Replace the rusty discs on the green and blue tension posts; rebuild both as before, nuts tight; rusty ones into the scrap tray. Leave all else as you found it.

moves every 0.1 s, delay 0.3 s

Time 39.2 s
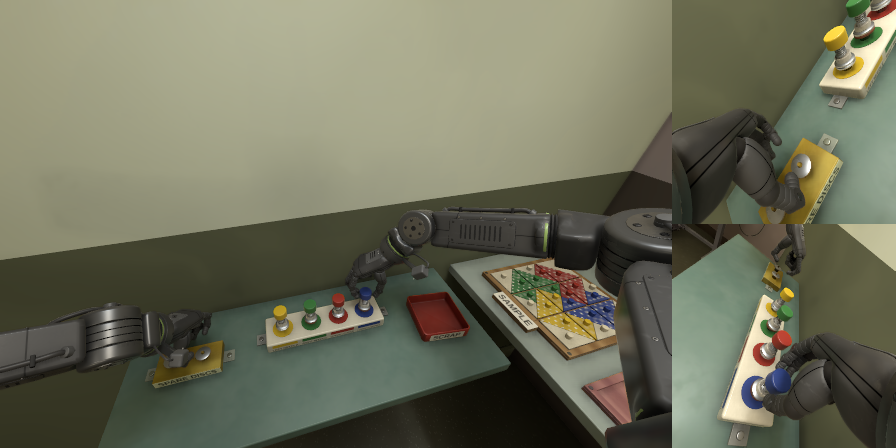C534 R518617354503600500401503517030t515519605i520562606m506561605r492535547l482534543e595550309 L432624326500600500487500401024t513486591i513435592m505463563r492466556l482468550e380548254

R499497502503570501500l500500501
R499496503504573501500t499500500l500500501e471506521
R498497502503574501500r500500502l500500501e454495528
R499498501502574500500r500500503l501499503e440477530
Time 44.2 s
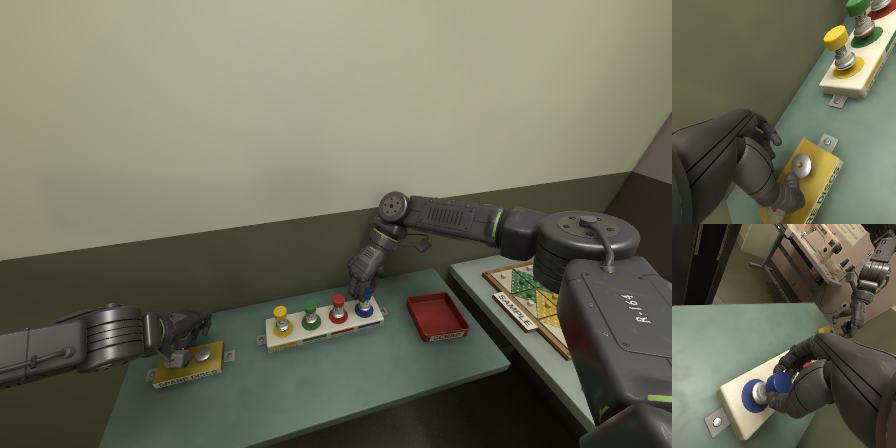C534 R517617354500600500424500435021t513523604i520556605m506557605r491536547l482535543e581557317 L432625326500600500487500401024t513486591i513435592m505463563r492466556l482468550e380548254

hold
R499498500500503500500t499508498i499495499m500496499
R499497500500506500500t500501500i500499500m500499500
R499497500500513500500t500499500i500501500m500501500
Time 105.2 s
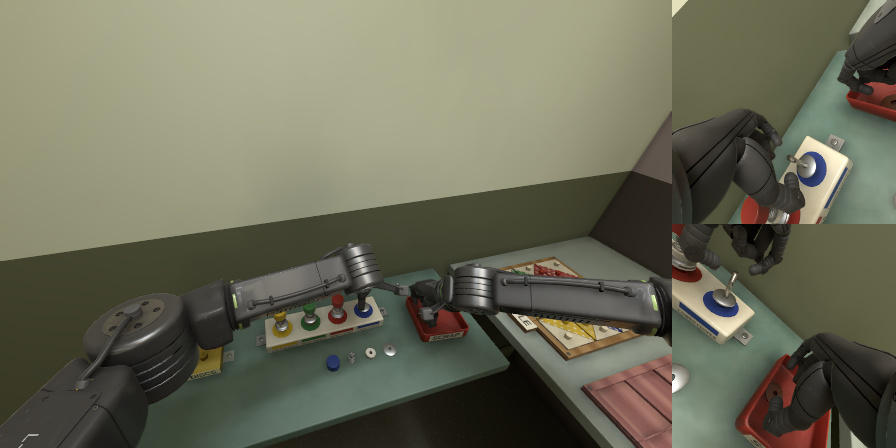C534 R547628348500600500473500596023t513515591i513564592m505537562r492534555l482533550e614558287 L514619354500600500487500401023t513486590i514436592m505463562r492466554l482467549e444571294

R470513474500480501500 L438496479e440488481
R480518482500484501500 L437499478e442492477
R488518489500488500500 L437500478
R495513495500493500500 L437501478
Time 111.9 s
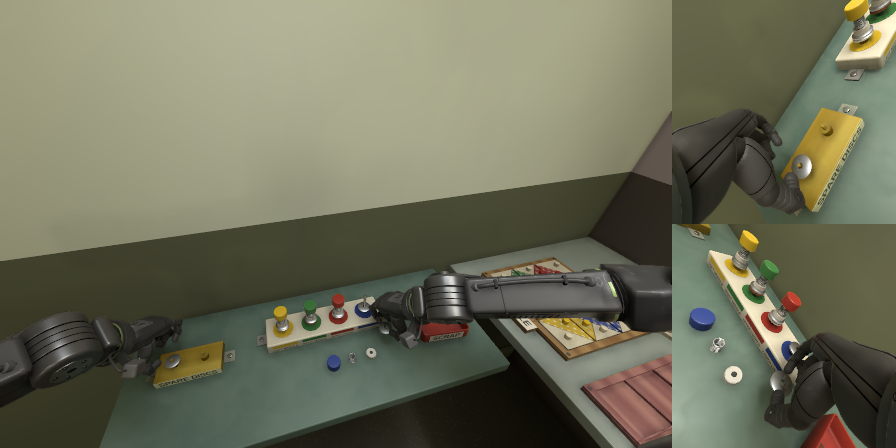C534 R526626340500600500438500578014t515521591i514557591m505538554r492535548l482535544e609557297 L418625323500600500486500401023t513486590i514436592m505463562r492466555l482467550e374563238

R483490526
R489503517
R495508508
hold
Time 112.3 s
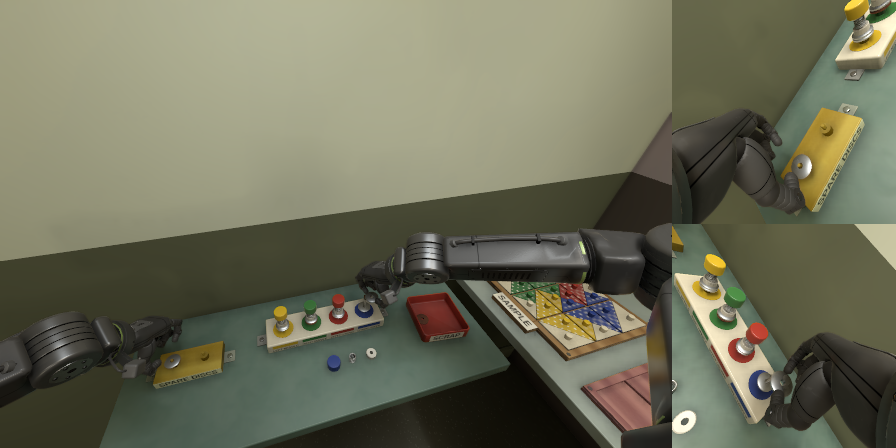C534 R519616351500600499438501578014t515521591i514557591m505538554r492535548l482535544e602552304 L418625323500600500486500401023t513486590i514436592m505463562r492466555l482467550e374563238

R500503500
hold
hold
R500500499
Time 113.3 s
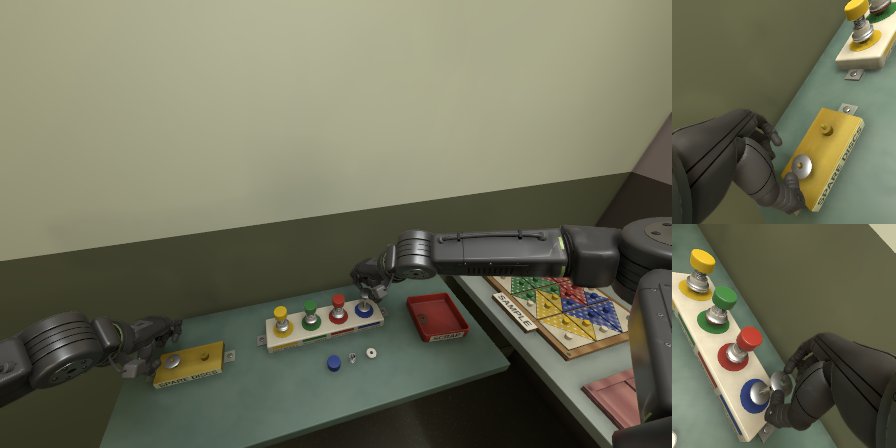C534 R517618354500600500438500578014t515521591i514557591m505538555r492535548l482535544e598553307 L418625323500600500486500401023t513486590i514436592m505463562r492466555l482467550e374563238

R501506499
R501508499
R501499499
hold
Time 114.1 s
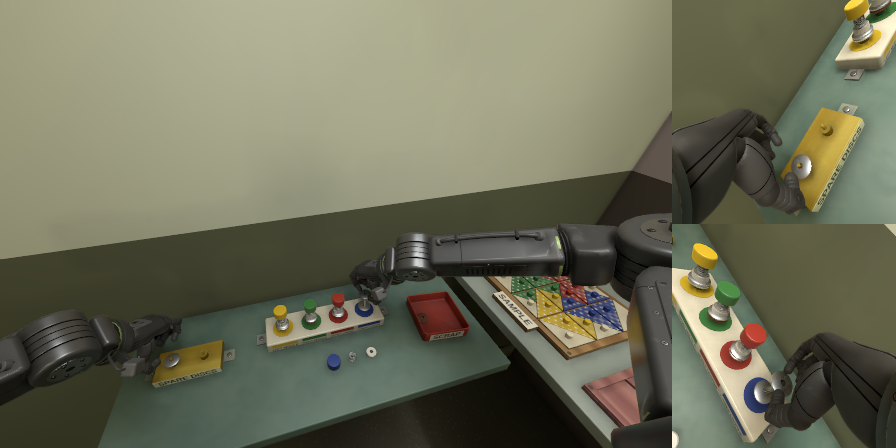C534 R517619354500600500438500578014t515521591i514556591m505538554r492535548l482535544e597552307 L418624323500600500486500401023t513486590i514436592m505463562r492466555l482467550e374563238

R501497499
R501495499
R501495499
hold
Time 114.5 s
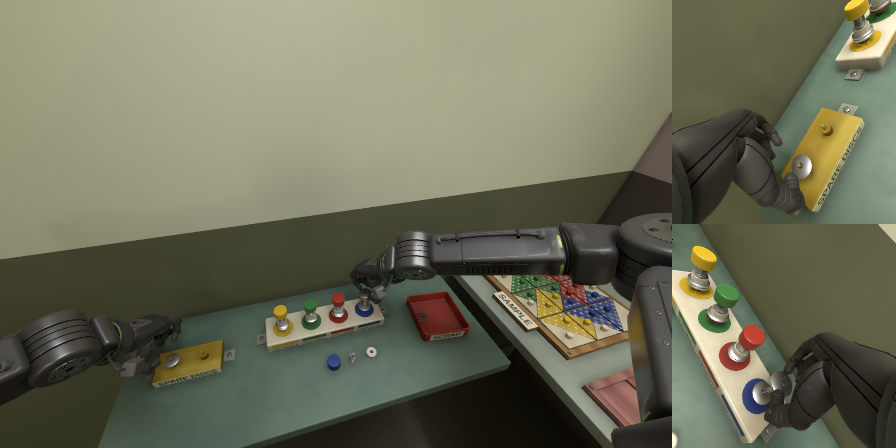C534 R517619354500600500438500578014t515521591i514556591m505538554r492535548l482535544e597551307 L418624323500600500486500401023t513486590i514436592m505463562r492466555l482467550e374563238

hold
hold
hold
hold
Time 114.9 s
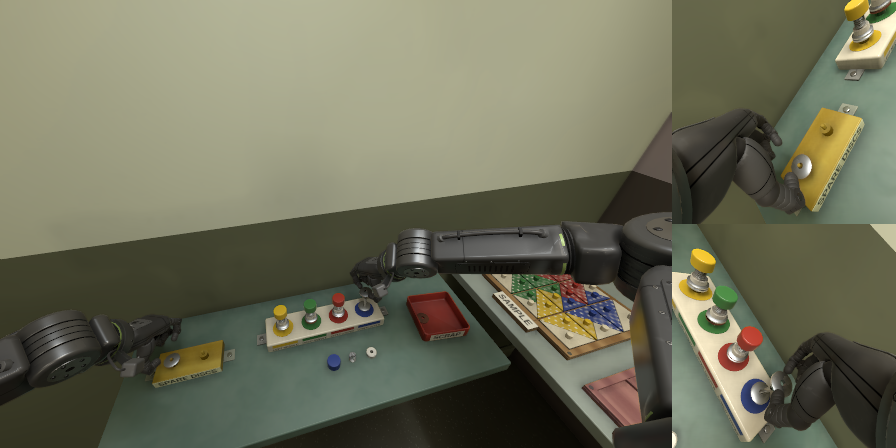C534 R517618354500600500438500578014t515521591i514556591m505538554r492535548l482535544e598551307 L418624323500600500486500401023t513486590i514436592m505463562r492466555l482467550e374563238

R500500498
R500502498t498502499i501495498
R500505499
R500506499
R500507499
R500507499
R500507499
R500507499
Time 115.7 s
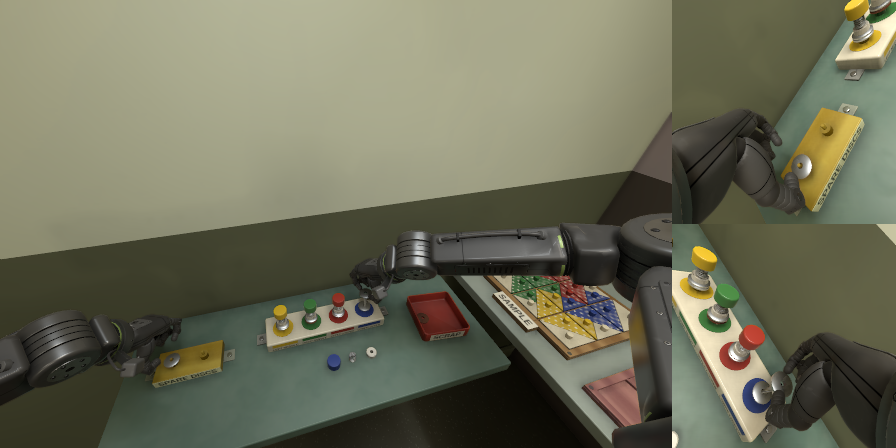C534 R517619354500600500438500578014t514521591i515557592m505538555r492535548l482535544e598552307 L418624323500600500486500401023t513486590i514436592m505463562r492466555l482467550e374563238

R500507499
R501506499
R501506499
R500506499
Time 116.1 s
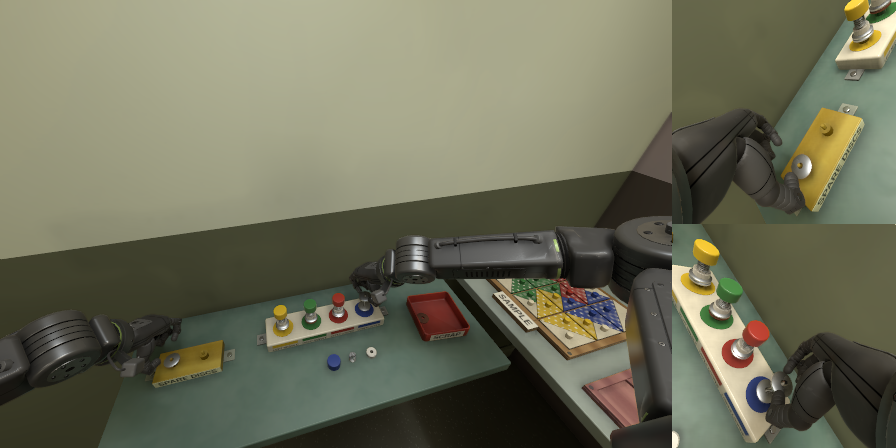C534 R517621354500600500438500578014t514521591i515557592m505538554r492535548l482535544e597553308 L418624323500600500486500401023t513486590i514436592m505463562r492466555l482467550e374563238

R500507499
R500507499
R500507499
R500507499
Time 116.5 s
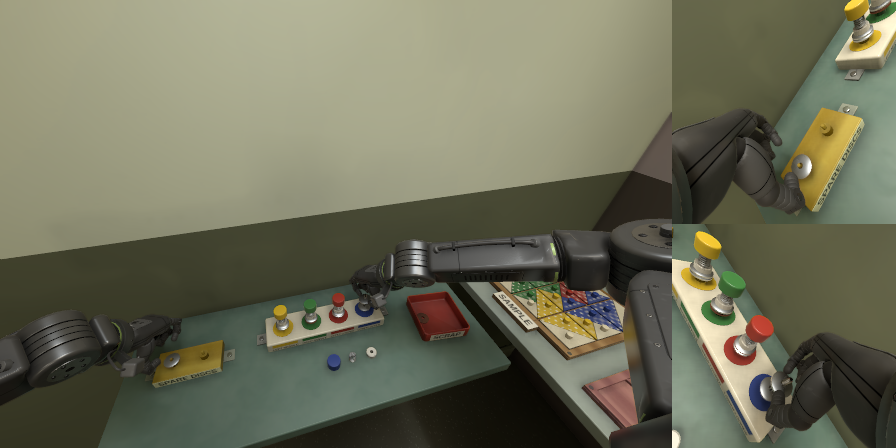C534 R517624354500600500438500578014t514521591i515557592m505538554r492535548l482535544e597554308 L418624323500600500486500401023t513486590i514436592m505463562r492466555l482467550e374563238

R500508499
R500508499
R500506499t500501499i500496498
R500504499m500499501r499500501l500500501
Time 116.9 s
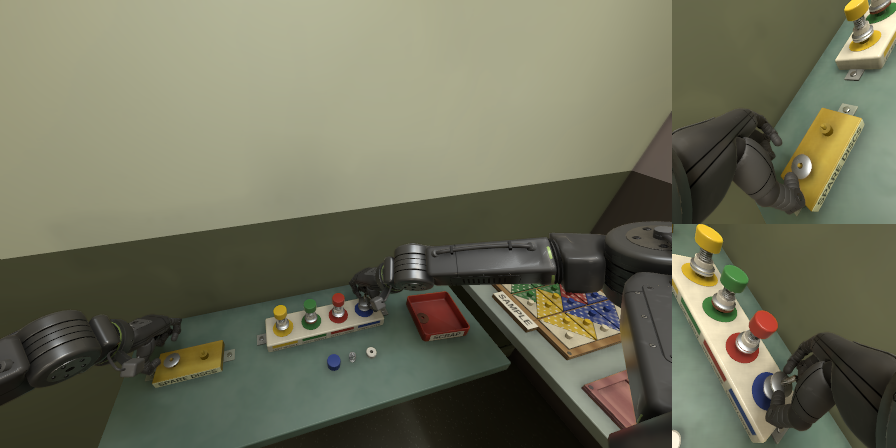C534 R517626354500600500438500578014t514521591i515556591m505538554r492535548l482535544e596555308 L418624323500600500486500401023t513486590i514436592m505463562r492466555l482467550e374563238

hold
Rm500499502
Rt500502499
Rt500503499i501495498m500500501
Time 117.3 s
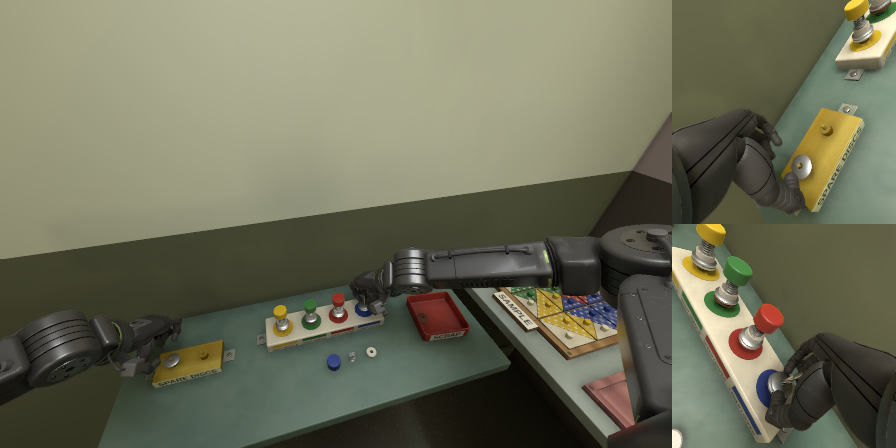C534 R517628354500600500438500578014t514521591i514556591m505538554r492535548l482535544e596556309 L418624323500600500486500401023t513486590i514436592m505463562r492466555l482467550e374563238

Rm500501500
Rm500501499r500500499l500500499
Rt500502499i501498499
Rt500500499i499500500m500499501r500500501l500500501
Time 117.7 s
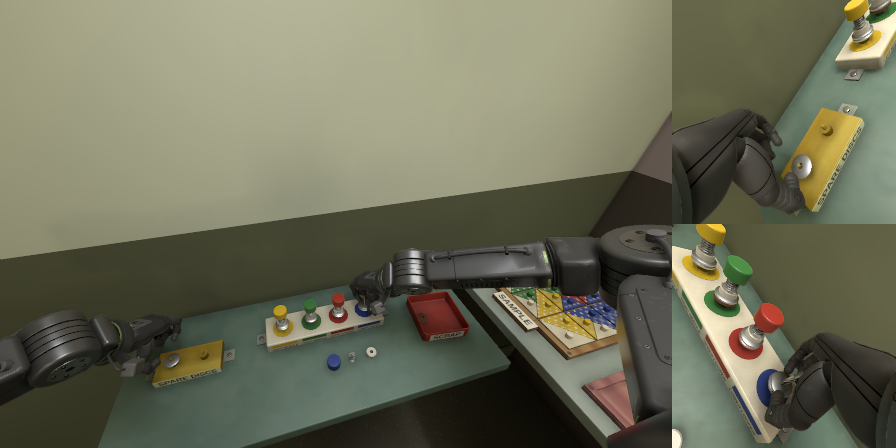C534 R517628354500600500438500578013t514520591i514556591m505537555r491535549l482535545e596556309 L418624323500600500486500401023t513486590i514436592m505463562r492466555l482467550e374563238

Rt500499500i500501500m500499501r500500501l500500501
Rt500498500i500502500
Rt500497500i500503500
Rt499496500i499503500
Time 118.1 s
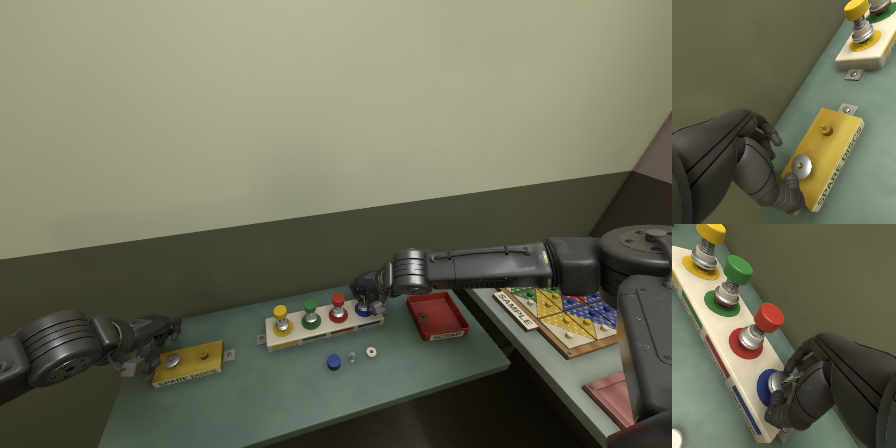C534 R517629354500600500438500578014t514520591i514557591m505537555r491535549l482535545e596556309 L418624323500600500486500401023t513486590i514436592m505463562r492466555l482467550e374563238

Rt499496500i499505500m500500502r500500502l501499502
Rm500500505r500500503
Ri500503501m500500506l500500502
Rm500500507l500500501
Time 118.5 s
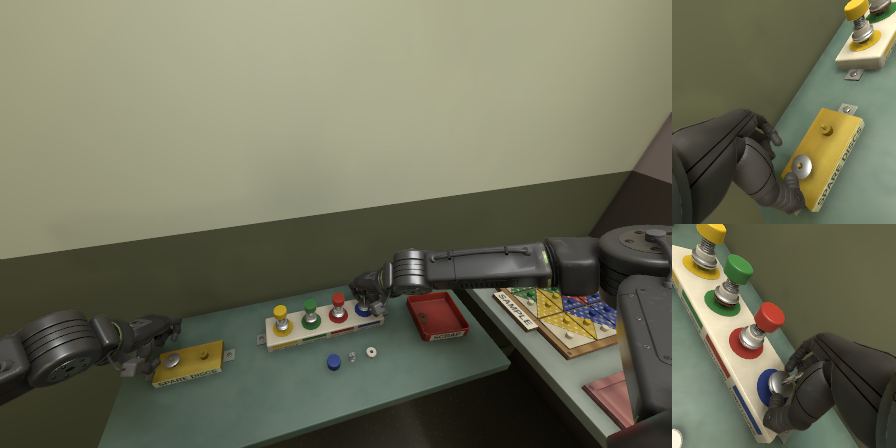C534 R517629354500600500438500578019t514516591i514560591m505537555r491535550l481535545e596556309 L418624323500600500486500401023t513486590i514436592m505463562r492466555l482467550e374563238

R500494499r500500502l500500501
R500485499m500501504l500500501
R500475499l500500501e502485498
R500466499r500500501l500500501e503481497
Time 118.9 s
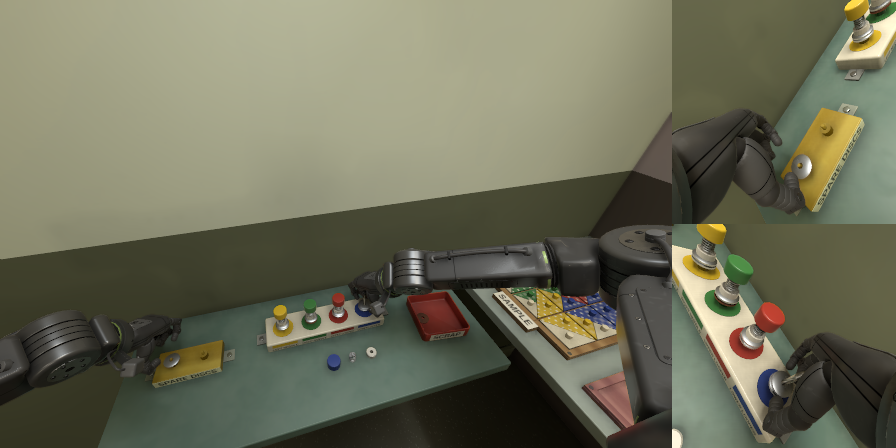C534 R517629354500600500438500578023t513515591i514564592m505536563r491535552l482534547e596556309 L418624323500600500486500401023t513486590i514436592m505463562r492466555l482467550e374563238

R501468491t500501500i500499500m500500498r500499502l501499502e506484494
R503476477t500504499i500496499r500499500l501499500
R504493462t500502500i500498500m500499498r500499501l501499501
R505509451t500501500i500498500m500499498
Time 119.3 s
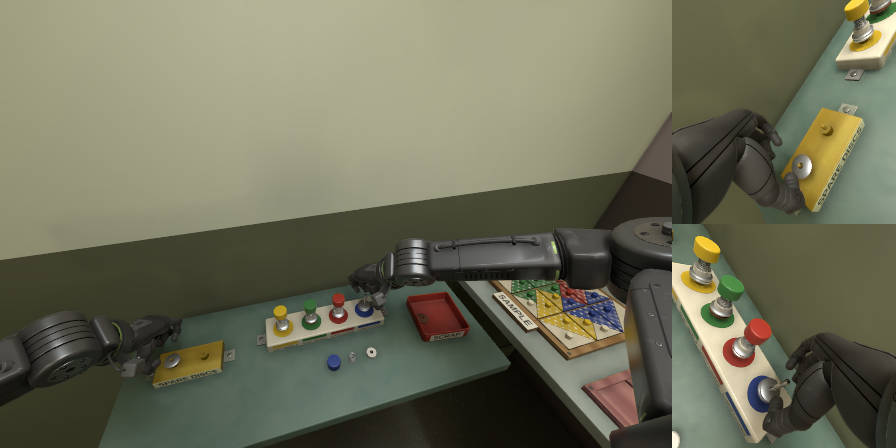C534 R517621354500600500438500578023t513515591i514564592m505537565r491535554l481534549e597553308 L418625323500600500486500401023t513486590i514436592m505463562r492466555l482467550e374563238

R505523449t500504499i500496499m500500497r500500499l500500499
R505532453t501500500i500499500m500500499r500501500l500501500
R503534464i500501500m500500501r500500501
R502532476t500499501r500500501l500500501
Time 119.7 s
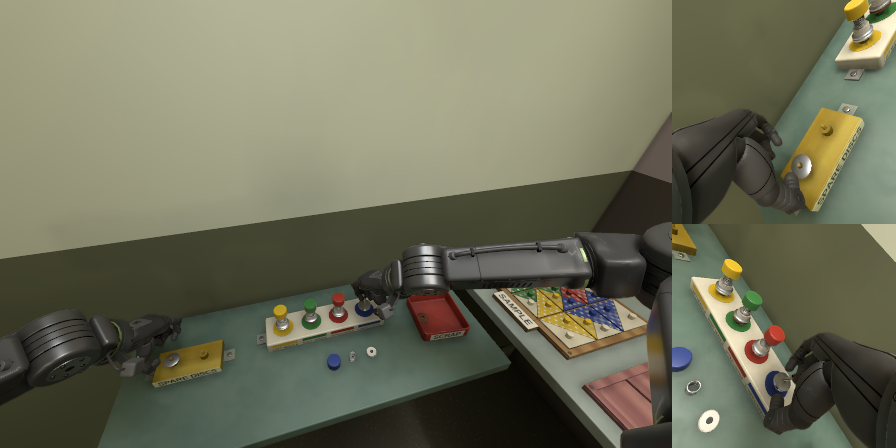C534 R518619342500600500438500578019t513517591i514561591m505536562r492534555l482533550e602552304 L418624323500600500486500401023t513486590i514436592m505463562r492466555l482467550e374563238

R501525487
R501515494
hold
R500502498
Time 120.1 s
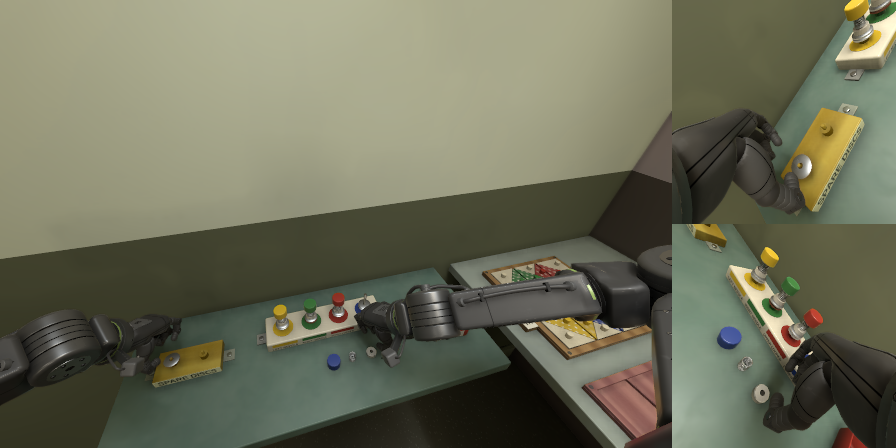C534 R519629331500600500438500578018t514518591i514561591m505536562r492534556l482533550e604558302 L418624323500600500486500401023t513486590i514436592m505463562r492466555l482467550e374563238

hold
hold
R500504499e498497503
R500508500e495501504
R500512500
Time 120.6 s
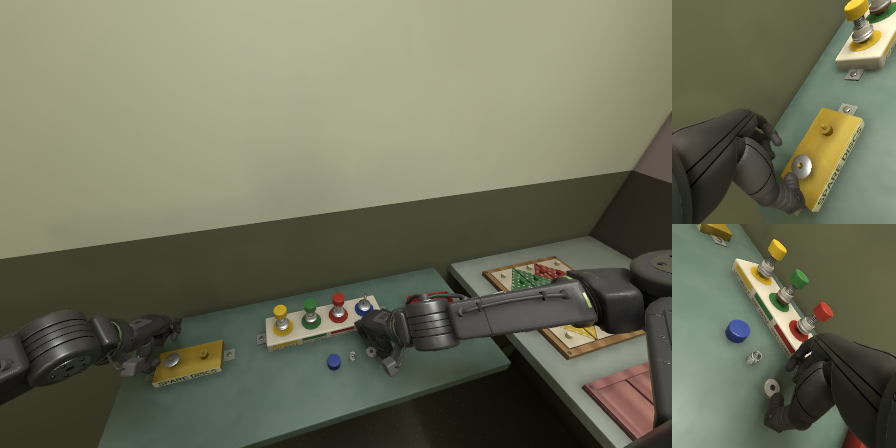C534 R519632330500600500438500578018t514518591i514561591m505537563r492534556l482533550e604560302 L418624323500600500486500401023t513486590i514436592m505463562r492466555l482467550e374563238

R501514499
R501513499
R501511499
hold
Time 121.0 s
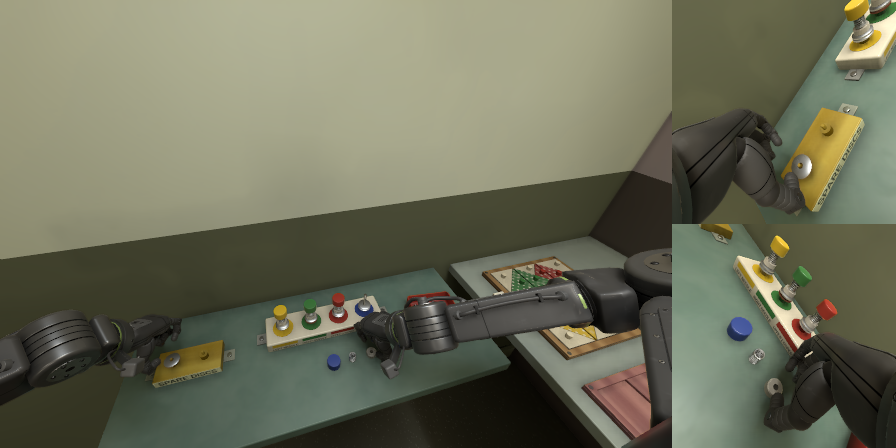C534 R519635330500600500438500578018t514518591i514561591m505537563r492534556l482533550e603561303 L418624323500600500486500401023t513486590i514436592m505463562r492466555l482467550e374563238

hold
hold
Rt500503499i500498500
R500500499t501505499i501495500
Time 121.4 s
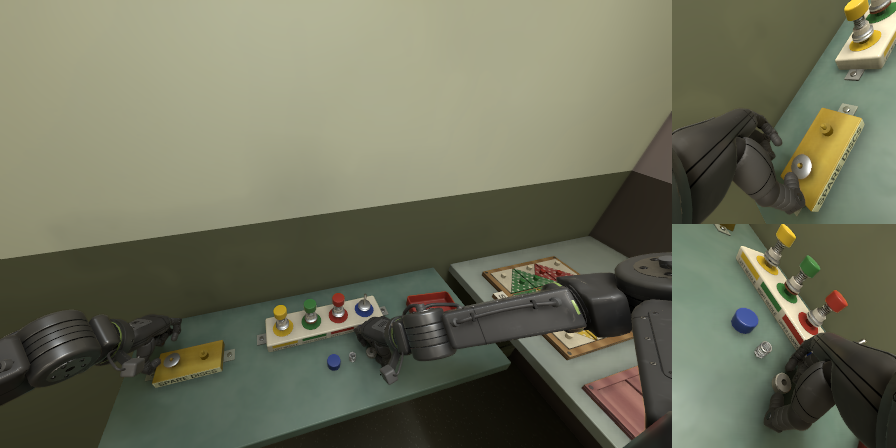C534 R519639330500600500438500578018t514518591i514561591m505537563r492534556l482533550e602563303 L418624323500600500486500401023t513486590i514436592m505463562r492466555l482467550e374563238

Rt501505500
Ri500495500
hold
Rt500501500
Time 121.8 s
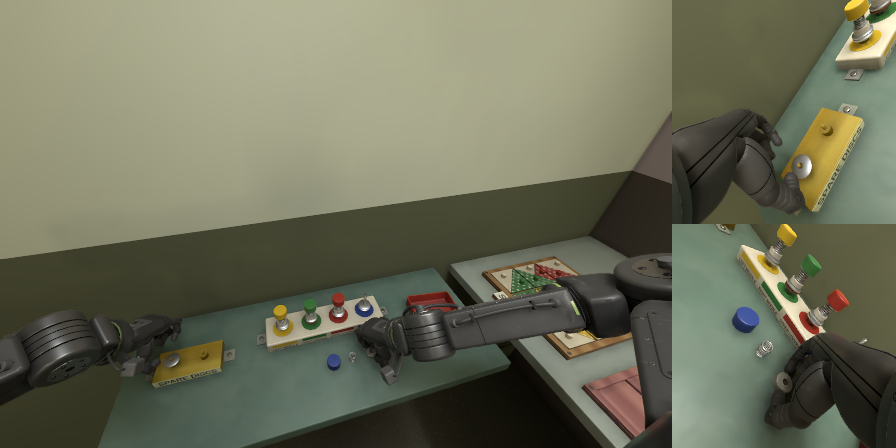C534 R519639330500600500438500578013t514521590i514558591m505537563r492534556l482533550e602563303 L418624323500600500486500401023t513486590i514436592m505463562r492466555l482467550e374563238

Rt499499499
Rt500501498i501496498m500500498r500500498l501500498
Rm500500497
Rt501504499i501496499r500500497l501500498
Rm500500497l500500498
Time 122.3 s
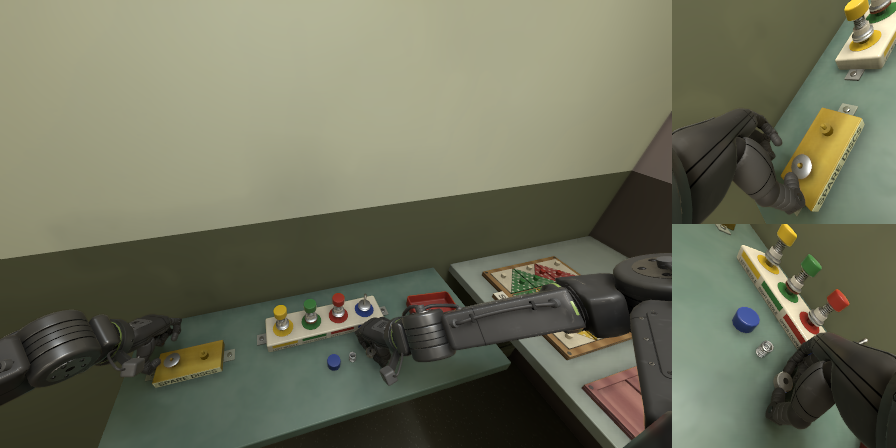C534 R519639330500600500438500578010t514523591i514555592m505536563r492534556l482533550e602563303 L418624323500600500486500401023t513486590i514436592m505463562r492466555l482467550e374563238

Rr500500498l500500498
Rt500504499i500496499m500500497r500500498l500500498
Rr500500498l500500498
hold
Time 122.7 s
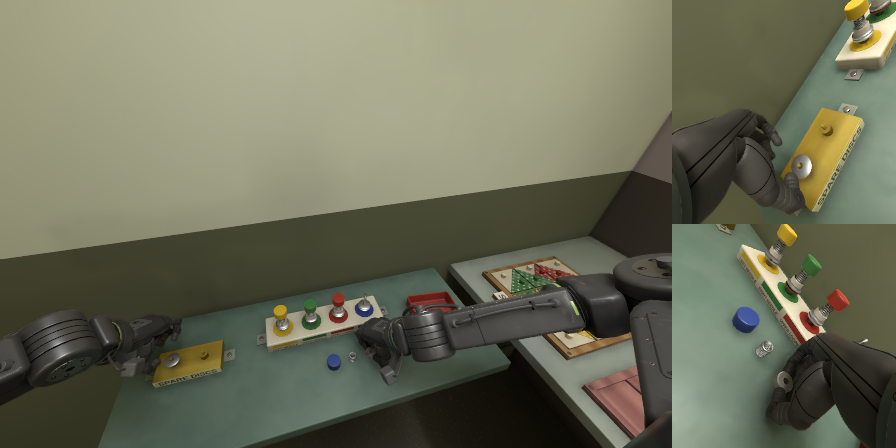C534 R519639330500600500438500578009t515523590i515553591m505537559r492534553l482533548e602563303 L418624323500600500486500401023t513486590i514436592m505463562r492466555l482467550e374563238

Ri501495498m500500498r500501498l500501499
hold
hold
R500499500
R500494500m500501499r500501499l500501499
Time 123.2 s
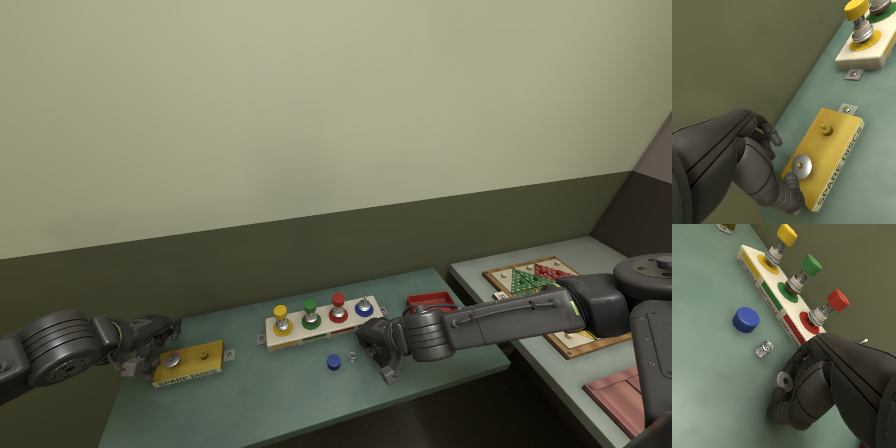C534 R519639330500600500438500578009t515524590i515553592m505537555r492534550l482534545e602563303 L418624323500600500486500401023t513486590i514436592m505463562r492466555l482467550e374563238

R500485500
R500473506
R499462516
R498455528e498474503 Le500500501
R496453540
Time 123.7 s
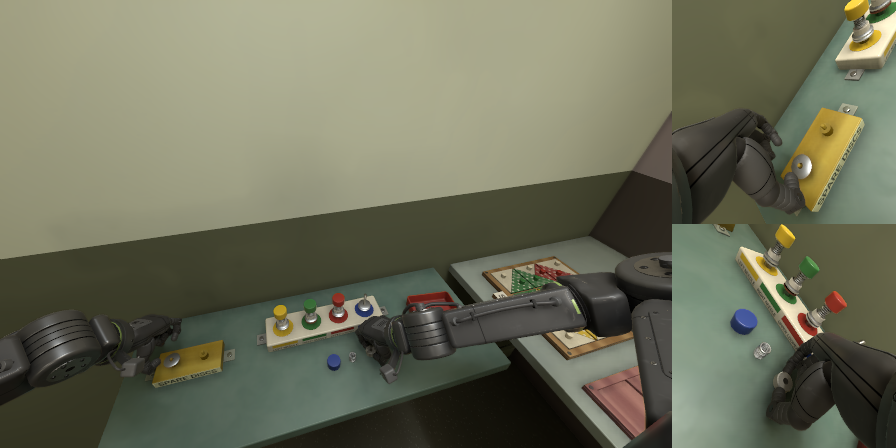C534 R519637331500600500438500578009t515524590i515553592m505537554r492535549l482535544e602562303 L418624323500600500486500401023t513486590i514436592m505463562r492466555l482467550e374563238

R495457546
R495465547
R496479540
R498494529
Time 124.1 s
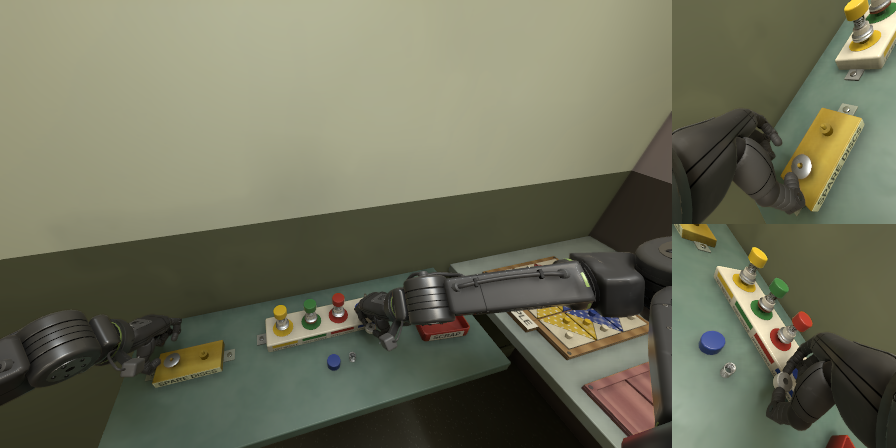C534 R518624339500600500438500578009t515524590i515553592m505538554r492535548l482535544e602555303 L418624323500600500486500401023t513486590i514436592m505463562r492466555l482467550e374563238

R499503518
hold
hold
hold
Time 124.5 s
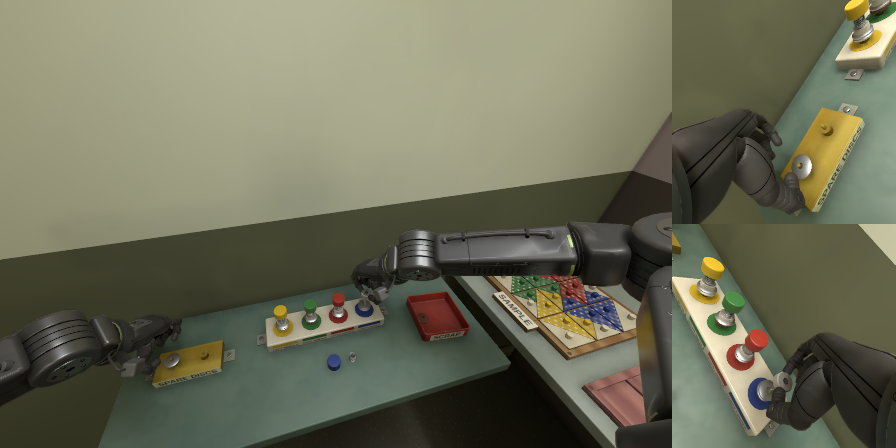C534 R517616352500600499438500578009t515524590i515553592m505538554r492535548l482535544e599550306 L418624323500600500486500401023t513486590i514436592m505463562r492466555l482467550e374563238

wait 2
R501501499
R501503498
R501504498
R501506499
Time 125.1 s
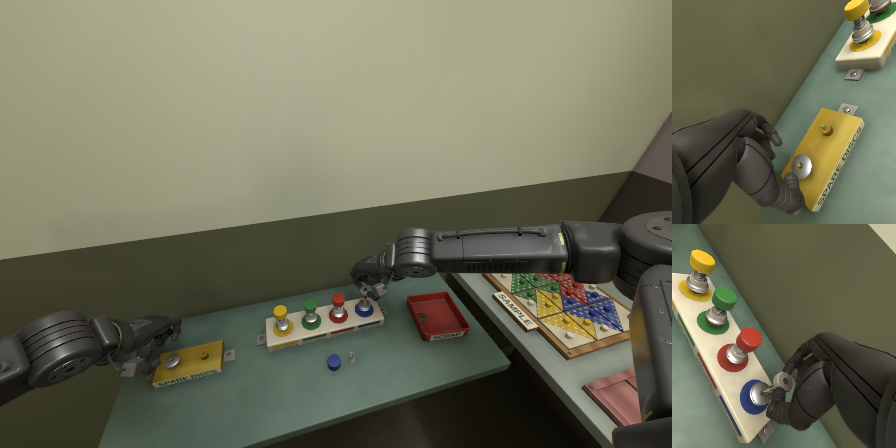C534 R517617355500600500438500578009t515524590i515553592m505538554r492535548l482535544e598551307 L418624323500600500486500401023t513486590i514436592m505463562r492466555l482467550e374563238

R501506499
R500507499
R500507499
R500507499
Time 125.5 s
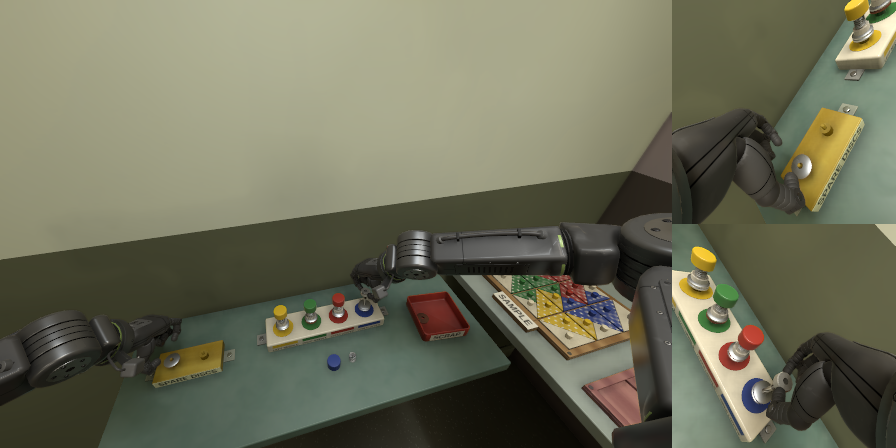C534 R517619354500600500438500578009t515524590i515553592m505538554r492535548l482535544e598551307 L418624323500600500486500401023t513486590i514436592m505463562r492466555l482467550e374563238

R500507499
R500507499
R500506499
R501506499
